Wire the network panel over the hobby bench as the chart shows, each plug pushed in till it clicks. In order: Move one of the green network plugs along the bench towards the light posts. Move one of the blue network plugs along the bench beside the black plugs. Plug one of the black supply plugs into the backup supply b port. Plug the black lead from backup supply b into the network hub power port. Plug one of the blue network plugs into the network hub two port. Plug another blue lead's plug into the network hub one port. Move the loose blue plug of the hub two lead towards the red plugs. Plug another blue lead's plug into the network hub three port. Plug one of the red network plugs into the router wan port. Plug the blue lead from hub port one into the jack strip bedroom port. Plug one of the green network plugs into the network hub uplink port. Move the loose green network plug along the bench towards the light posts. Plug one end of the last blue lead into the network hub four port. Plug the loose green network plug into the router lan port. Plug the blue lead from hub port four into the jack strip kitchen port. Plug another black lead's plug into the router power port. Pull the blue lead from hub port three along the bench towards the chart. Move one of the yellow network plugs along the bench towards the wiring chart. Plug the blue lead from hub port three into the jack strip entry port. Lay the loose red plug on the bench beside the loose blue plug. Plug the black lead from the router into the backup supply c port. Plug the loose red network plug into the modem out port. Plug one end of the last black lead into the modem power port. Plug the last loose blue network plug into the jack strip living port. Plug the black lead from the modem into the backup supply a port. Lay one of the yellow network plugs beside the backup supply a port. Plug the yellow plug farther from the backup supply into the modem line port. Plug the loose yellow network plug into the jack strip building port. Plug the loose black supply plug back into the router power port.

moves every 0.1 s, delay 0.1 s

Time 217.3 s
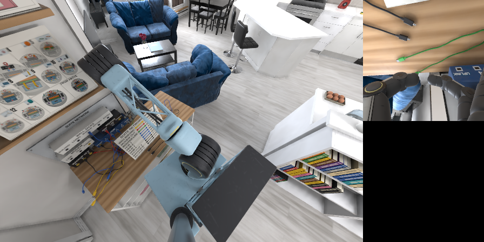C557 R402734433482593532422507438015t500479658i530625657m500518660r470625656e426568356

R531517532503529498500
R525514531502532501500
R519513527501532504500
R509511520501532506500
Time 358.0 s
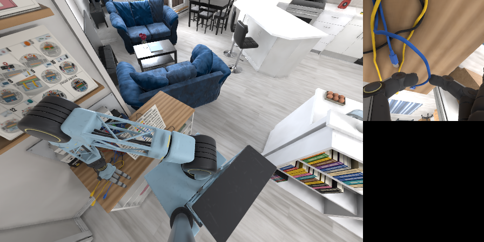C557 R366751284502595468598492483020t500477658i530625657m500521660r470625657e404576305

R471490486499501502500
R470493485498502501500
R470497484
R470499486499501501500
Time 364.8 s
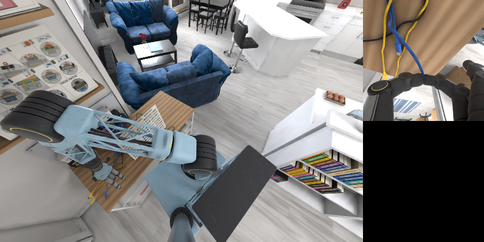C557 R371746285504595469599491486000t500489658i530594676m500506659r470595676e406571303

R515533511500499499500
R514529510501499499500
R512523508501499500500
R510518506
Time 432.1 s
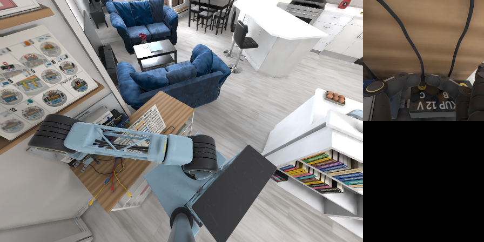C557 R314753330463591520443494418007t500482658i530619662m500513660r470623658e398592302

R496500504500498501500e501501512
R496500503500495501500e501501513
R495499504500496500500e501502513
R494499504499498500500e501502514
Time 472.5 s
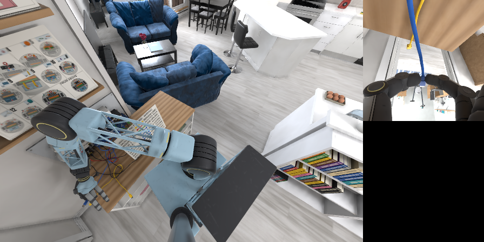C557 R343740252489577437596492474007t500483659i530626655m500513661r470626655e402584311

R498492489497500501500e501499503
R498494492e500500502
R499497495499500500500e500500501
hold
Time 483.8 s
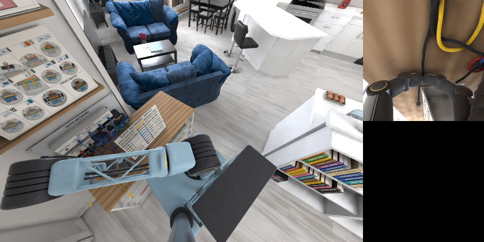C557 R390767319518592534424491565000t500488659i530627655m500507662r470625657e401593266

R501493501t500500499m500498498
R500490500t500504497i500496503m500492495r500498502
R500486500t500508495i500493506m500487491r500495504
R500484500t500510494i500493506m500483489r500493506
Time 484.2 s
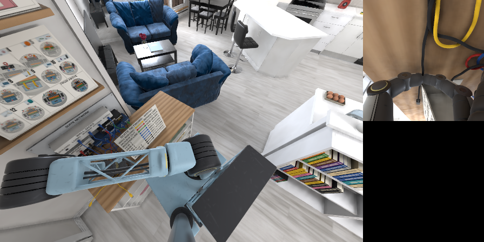C557 R391762319518592534424491565000t500488658i530622659m500507662r470623658e402589266

R500489500i500492506r500492506
Ri500492506r500492506
R500499500500500499500i500492506r500492506
Ri500492505r500492505
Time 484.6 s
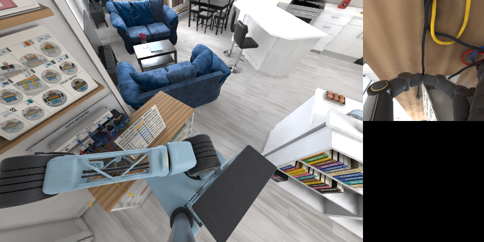C557 R391760319519592534424492565000t500488659i530614666m500507662r470613666e402586266

Ri500492505r500492505
Ri500492505r500492505
R500499498i500492505r500492504
R499496495500500501500i500492505r500492504
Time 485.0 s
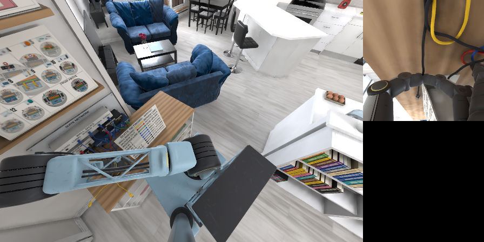C557 R391759318519592534424492565000t500488659i530605671m500507662r470604672e403586266

R497493488i500493504r500493504
R495491482501500501500r500495503
R493490475502500502500r500495503
R491490470502500502500i500498501
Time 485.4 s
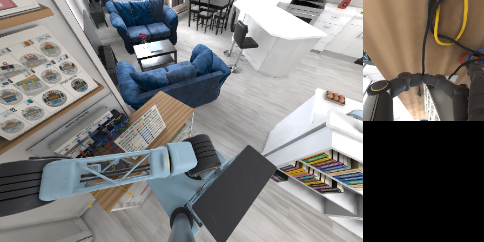C557 R388756311517592535425489565000t500488659i530599675m500507662r470596675e405583259

R490492467502499502500r500498501
R488494466
R488497465501500501500
R488500465501500501500e508503479
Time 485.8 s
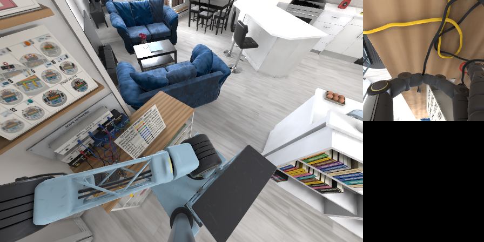C557 R383753297515592537425486565000t500488659i530601674m500507662r470594676e410582247

R488504464e507505480
R486506462500498501500i500494503e506508480
R485508458i500492505
R485510454i500492505
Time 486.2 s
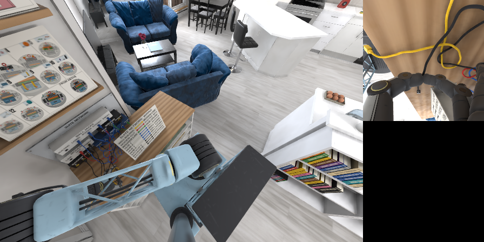C557 R378755284515592537431483570000t500488659i530621660m500507662r470594676e411586240

R484511452499490499500i500492506
R485512451i500493506
R487511453i500492508
R487510455
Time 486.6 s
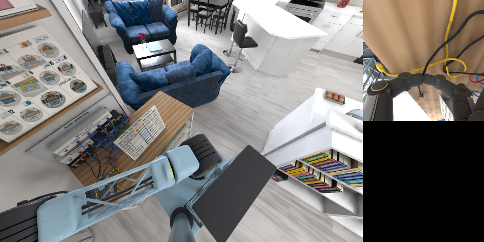C557 R373759275517592534440482578000t500488659i530636644m500507662r470594676e410591237

R500500498500500500500 B500500500
R501499500501498499500
R499500494
R501501491i500492508
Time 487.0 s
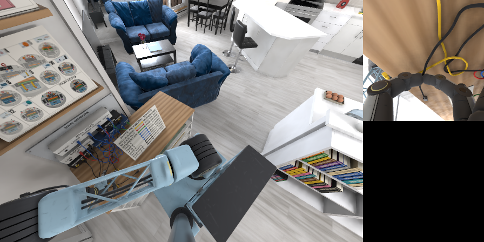C557 R373759275519593531448483584000t500488659i530627654m500507662r470594676e410591240

R501499500i500493506
R500500506501494499500i500493506
R500500505i500493506
Ri500492506
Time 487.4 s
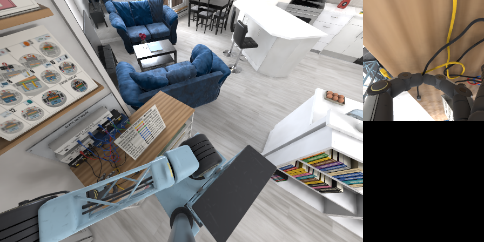C557 R373759276517592534440482578000t500488659i530620661m500507662r470594676e411591239

R500500499i500492506
Ri500492506
R501500499i500492505
R501500498i500492505
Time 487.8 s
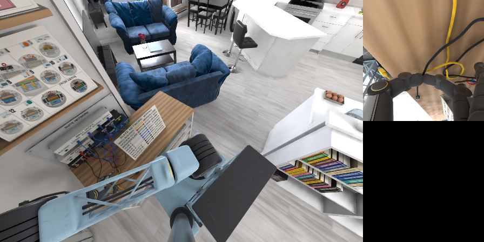C557 R373759276517592535440482578000t500488659i530611667m500507662r470594676e411591238

Ri500492505
Ri500492505
Ri500492504
R499500500i500494503
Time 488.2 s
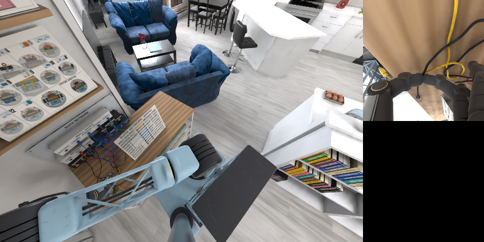C557 R373759275517592535440482578000t500488659i530600674m500507662r470594676e411591238

R498500499i500495502
R496501498i500496502
R493502496500498500500i500497501
R491504494501497499500
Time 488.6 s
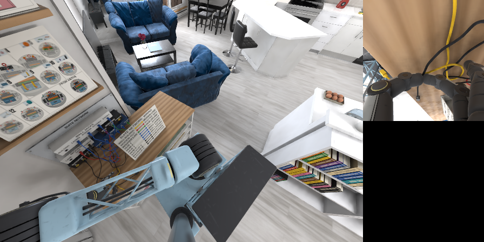C557 R371759274517592535439482577000t500488659i530595676m500507662r470594676e411592238

R489505492501496499500
R488504492501496499500
R490503494500497500500
R493502496500498500500
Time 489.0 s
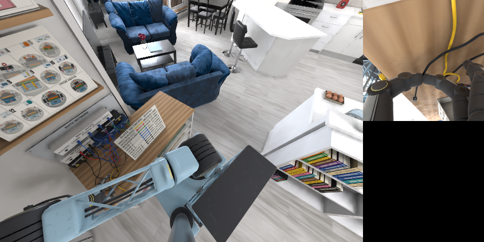C557 R367761271516592537435482574000t500488659i530594676m500507662r470594676e411597236

R495501498
R497501498500499500500
hold
hold
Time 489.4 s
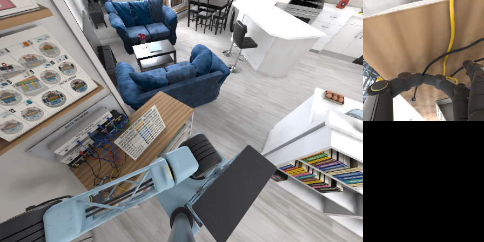C557 R365762270516591537434482573000t500488659i530594676m500507662r470594676e410598236

hold
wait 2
R501499501
hold
hold
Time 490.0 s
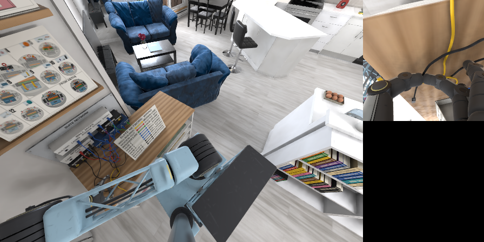C557 R365762270516592537434482573000t500488659i530594676m500507662r470594676e410597236

hold
Rt500508495i500503499m500486490r500502499
Rt500498497i500513493m500498495r500513493
Rt500486499i500525485m500514498r500521487
Rt500481501m500521499r500526483
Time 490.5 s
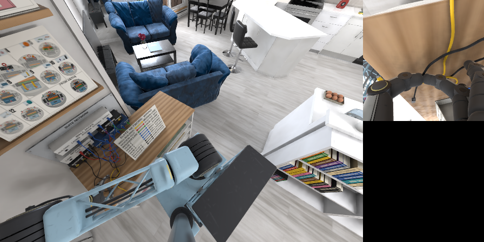C557 R365762270516592537434482573000t500487657i530602673m500507660r470601673e410597236

Rt500483502i500515489m500521501
Rt500490502i500509492m500512501r500511492
Ri500506495m500504500
Rt500499500
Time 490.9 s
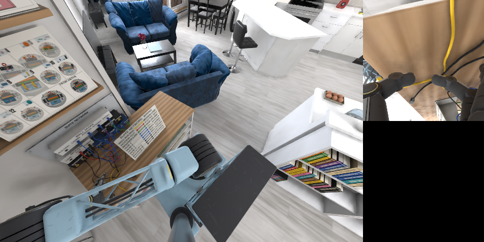C557 R365762270516592537434482573035t500470659i530622659m500528660r470624657e410597236

Rt500500499
hold
hold
hold
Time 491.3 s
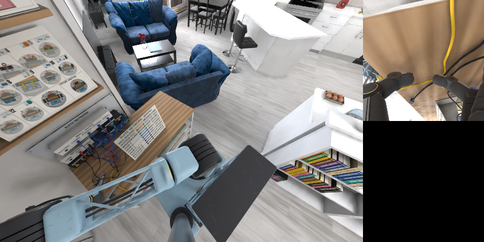C557 R365762270516592537434482573036t500469658i530625657m500528660r470625657e410597236

hold
hold
hold
hold
R502496500500501500500t500503500m500497500
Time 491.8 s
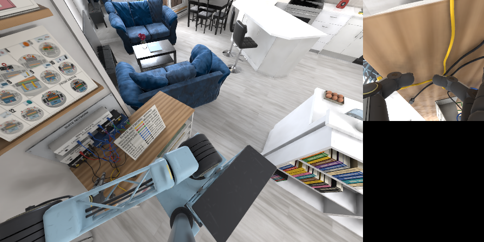C557 R365762270516592537434482573036t500469658i530625657m500528660r470625657e410597236

R504492501t500505500m500495500
R508486503500503499500t500505500m500495500
R514482507500505499500t500504500m500495500
R522480513500506499500t500503500
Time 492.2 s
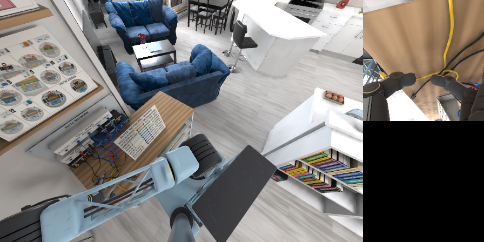C557 R369756272518591536437483576026t500474658i530625657m500523660r470625657e412592237

R530482519500507498500t500503500
R534487523499509497500t500500499i500499501m500497499
R536493525498509497500t500504497i500494505m500490496r500497503
R536498526498509497500t500501500i500501500m500500501r500500499
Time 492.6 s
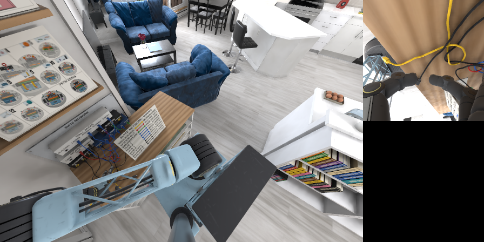C557 R383751281525591532446486583019t500476657i530623658m500518659r470624657e412582243

R536501526499509497500m500503501r500500499
R533504525499508497500i500503497m500505502r500502498
R530506523499507498500
R524507519499506498500
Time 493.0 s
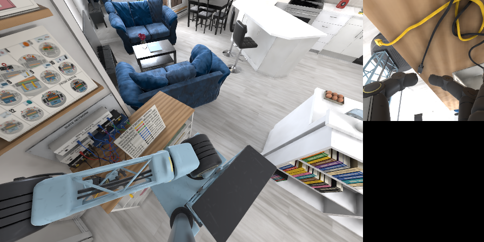C557 R398752291531591527456489589021t500477658i530624657m500521660r470625656e409580252

R519507514499505498500
R513505509499503499500
R508503505
R504501502500501500500
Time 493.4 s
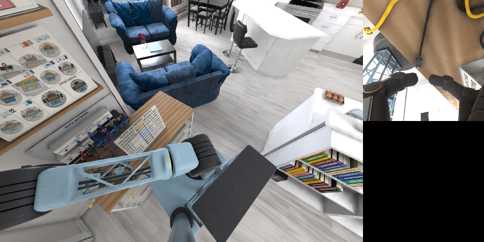C557 R404755296534591524460490591021t500477658i530624657m500521660r470625657e407581256

hold
hold
R498504499502500501500
R496508496505500502500
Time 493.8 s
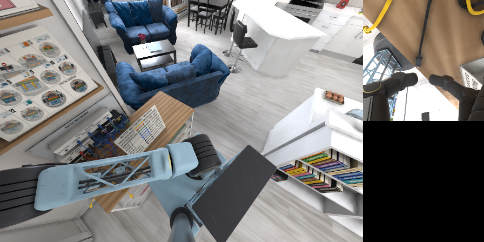C557 R404755296534591525461489591021t500477658i530624657m500521660r470625657e407582255

R494513493508500503500
R493516493510499504500
R495518495508499503500
R497517497505499502500
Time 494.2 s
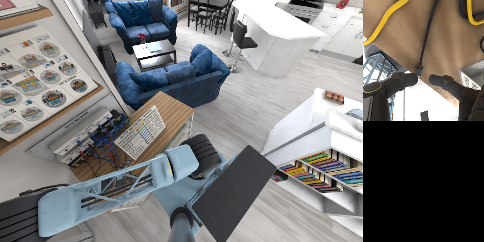C557 R401762294530588536461477589021t500477658i530624657m500521660r470625657e410592240

R499513499503500502500
R500508500
R500505500
R500505500
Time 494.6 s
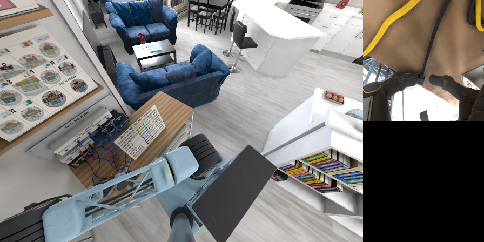C557 R401766293529588538462474589020t500477657i530624657m500521660r470625657e410597237

hold
R500504501501500500500
R500504501
Rt500498502
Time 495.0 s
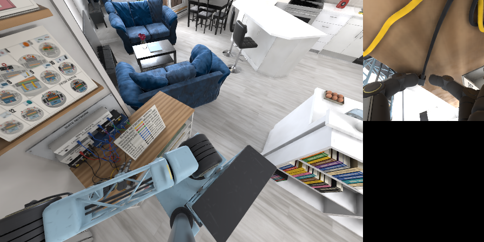C557 R401766293529588537461475589019t500478657i530624657m500521660r470625657e409597238

Rt500501502m500498500
R500502502501500500500t500505501m500495500
R500500503500500500500
Rm500495500
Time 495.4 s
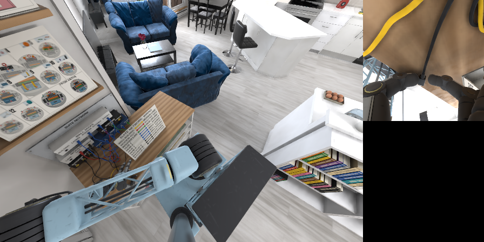C557 R401766293529589536461476589013t500481658i530624657m500517660r470625657e409596240

Rt500504500m500495500
Rm500495500
Rt500499500m500499500
Rt500504497i500498502m500490494r500497503
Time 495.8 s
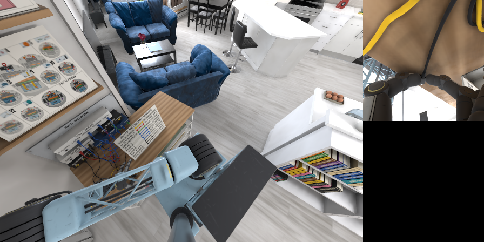C557 R401766294529588537461476589008t500483658i530624657m500515661r470625657e409596239

R500501501t500510493i500495504m500481488r500493506
Rt500515490i500493506m500474482r500493506
R500500500i500492506r500492506
Rt500516490i500492506m500473482r500492506
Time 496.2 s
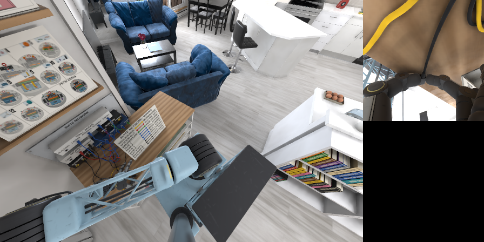C557 R401766294529588537461476589008t500483658i530618662m500514660r470618663e409596239

Ri500492506r500492506
R500499501i500492505r500492505
R500496501i500492505r500492505
R501490500t500517489i500492505r500492505
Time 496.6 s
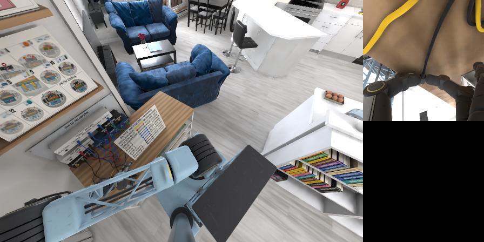C557 R401765294529588537461476589007t500483658i530608669m500514660r470607670e409596239

R501485500i500492504r500492505
R500481500i500492504r500493504
R500480500i500493504r500496502
R500486500
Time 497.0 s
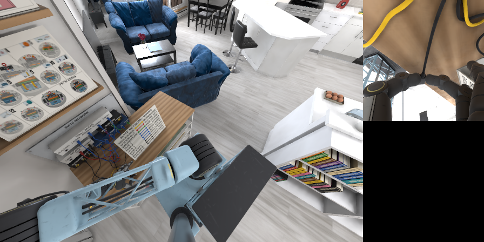C557 R401758294529588537461476589007t500483658i530599674m500513660r470599675e411589239

Ri500495503r500498501
hold
hold
hold
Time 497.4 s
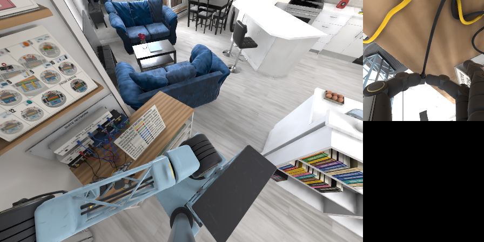C557 R401756294529588537461476589007t500483659i530595676m500513660r470598675e412588239

R499496499500498499500
R496491497499495499500
R491483494498490499500
R487477491498484499500
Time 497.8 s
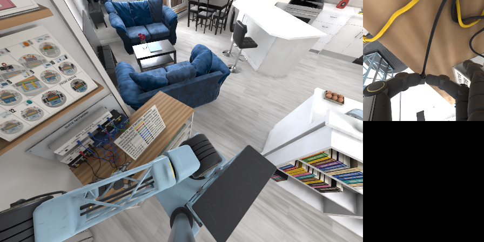C557 R399752292527589538454477586007t500483659i530594677m500513660r470598676e414584238

R480473488497477498500
R474472484497472498500
R469475484497469497500
R467480484497467496500
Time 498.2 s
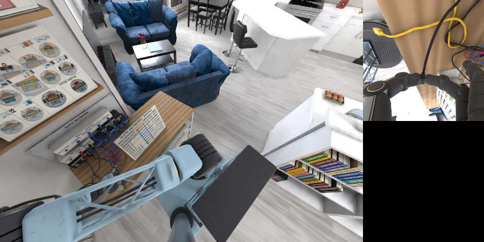C557 R387741286514590542423483562007t500483659i530594677m500513660r470598676e420573235

R465485485498466496500
R463488486498466497500
R461491487499466497500
R459494490499467496500
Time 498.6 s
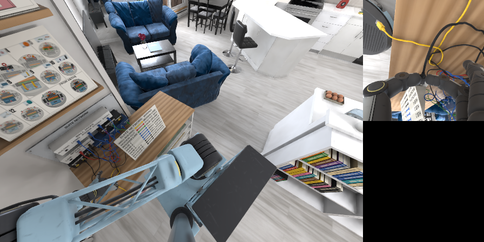C557 R371736280497591542402490515007t500483659i530594677m500513660r470598676e422569235

R456496493500468496500
R454498497500468496500
R453501500501469495500
R451504504501471495500t500517488m500474483r500499500
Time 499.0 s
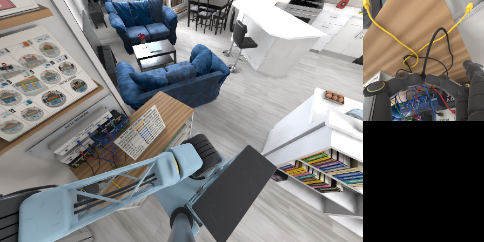C557 R351735278485591538405498468007t500483659i530594677m500513660r470598676e417570244

R449508509502473496500
R449510513502475496500
R450512516502478496500r500498501
R451515521503480496500
